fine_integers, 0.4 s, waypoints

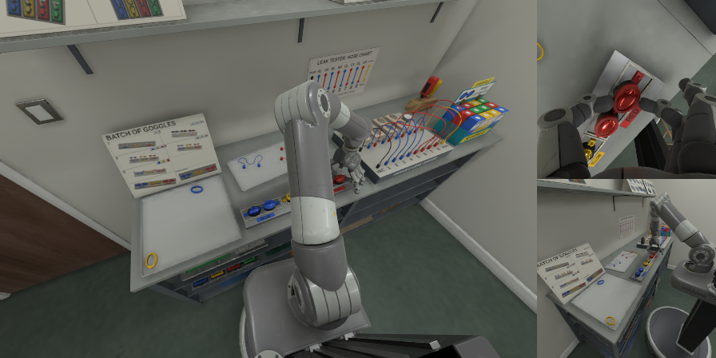R 499 -340 868, -6 -5 -100, -78 -63 7, 39, tips 0 -33 158, 30 94 176, 0 29 160, -30 95 176. Base. Camera 14 138 1592, 61 -15 -78, -24 -97 0
49930,-33983,86834,27738,-13234,-449,3890,0,-3271,15784,3034,9408,17593,0,2949,16040,-3034,9455,17639,0,0,0

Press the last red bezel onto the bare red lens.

49934,-33983,86838,27738,-13235,-448,4670,0,-3572,15795,3034,11732,16275,0,3400,16041,-3034,11709,16364,2,1,-2
